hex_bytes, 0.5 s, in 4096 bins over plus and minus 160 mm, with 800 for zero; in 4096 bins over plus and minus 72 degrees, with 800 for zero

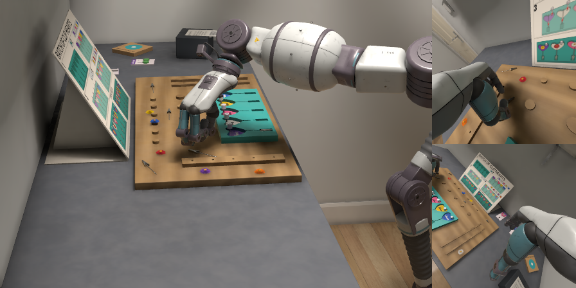R -13 413 2168, 0 100 0, -88 0 -47, 119, tips 21 -14 152, 30 130 154, 6 130 155. L -45 652 1512, -5 100 -4, 54 6 84, 7, tips 24 -38 134, 26 -78 136, 9 -54 93. Camera 696, 0 40 92, 100 0 0

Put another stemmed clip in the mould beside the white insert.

8008008008008008000008008008008008008008008008007FD80D85E8028067F8EEE800800800800800800800800800
